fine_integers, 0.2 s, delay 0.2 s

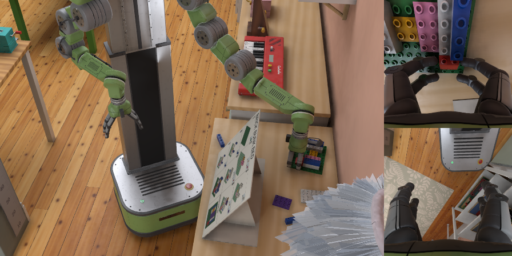R 159 -165 782, 0 0 -100, 0 100 0, 126, tips 18 -74 147, 18 74 147, -18 74 147, -18 -74 147. L 557 442 728, 2 1 -100, 77 -63 1, 39, tips 18 29 131, 18 -26 130, -18 -25 131, -18 25 131. Base. Camera 1611 -382 2109, -69 25 -68, 36 93 -2
15897,-16517,78222,5,31381,-9,12610,1842,-7387,14666,1842,7367,14672,-1842,7367,14672,-1842,-7369,14671,55716,44179,72790,-28363,-13418,-322,3872,1817,2882,13062,1842,-2590,13039,-1842,-2485,13062,-1842,2505,13074,0,0,0

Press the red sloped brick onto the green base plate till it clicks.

15911,-16509,78218,5,31383,-4,12610,1842,-7381,14668,1842,7362,14674,-1842,7362,14674,-1842,-7362,14674,55881,44237,75693,-28444,-13294,41,3420,1798,2528,13043,1842,-2465,13023,-1842,-2585,13062,-1842,2509,13086,2,3,-1
